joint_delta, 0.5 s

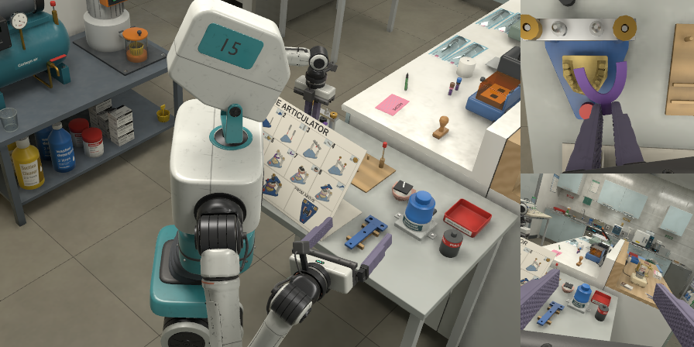R joints 4 39 54 136 -63 81 -28, 340 -254 1247, 59 80 -7, 79 -56 23, 128. L joints 106 96 -108 98 89 -88 -124, 337 561 936, 0 -1 -100, 81 -59 1, 13. Torso joints 389. Base. Camera 67 -1227 2218, 5 77 -64, 100 -2 5

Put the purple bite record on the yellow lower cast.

R500500501500500500500500 L482542497493487521373498 B500500500
